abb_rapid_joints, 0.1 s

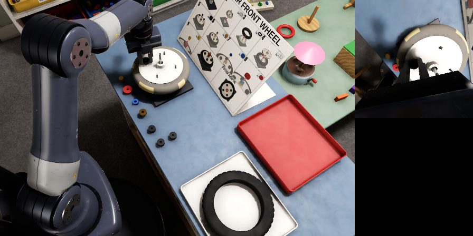R joints -38 44 67 0 70 140, 478 333 102, -1 0 -100, 98 -21 -1, 23. Torso joints 412. Base. Camera 249 -266 843, 24 41 -88, 86 -51 0
MoveAbsJ [-38.5,43.7,66.7,0.2,69.9,140.5], vmax, fine, tool0;
g_MoveTo 22.9;
Set_torso [412.2];
Set_base [0.0,0.0,0.0];

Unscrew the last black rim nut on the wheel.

MoveAbsJ [-38.6,43.7,66.6,0.1,70.1,128.1], vmax, fine, tool0;
g_MoveTo 0.0;
